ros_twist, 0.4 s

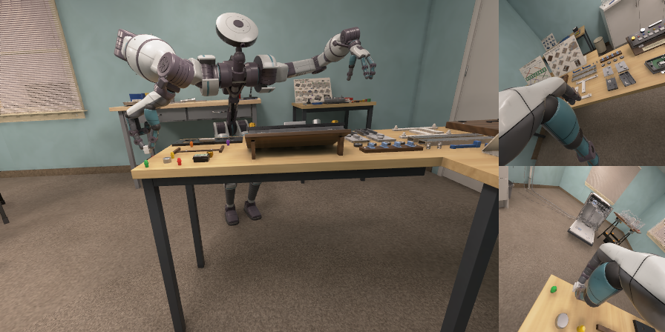R 796 -509 827, -2 -4 -100, -39 -92 5, 1, tips 22 43 153, 24 75 155, 9 54 84. L 520 572 1019, 0 0 -100, -100 0 0, 119, tips 22 14 152, 30 -130 154, 6 -130 154. Base. Camera 1595 -401 969, -91 27 -31, 30 95 -5

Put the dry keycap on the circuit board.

right_twist: {linear: {x: -0.059, y: 0.208, z: 0.074}, angular: {x: 0.01, y: 0.00, z: -0.59}}
right_gripper: {position: 0.000}
right_thumb: {thumb_x: 0.000, thumb_y: 0.000, thumb_z: 0.000}
right_index: {index_x: 0.000, index_y: 0.000, index_z: 0.000}
right_middle: {middle_x: 0.000, middle_y: 0.000, middle_z: -0.006}
left_twist: {linear: {x: 0.000, y: 0.000, z: 0.000}, angular: {x: 0.00, y: 0.00, z: 0.00}}
left_gripper: {position: 0.119}
left_thumb: {thumb_x: 0.000, thumb_y: 0.000, thumb_z: 0.000}
left_index: {index_x: 0.000, index_y: 0.000, index_z: 0.000}
left_middle: {middle_x: 0.000, middle_y: 0.000, middle_z: 0.000}
cmd_vel: {linear: {x: 0.000, y: 0.000}, angular: {z: 0.000}}
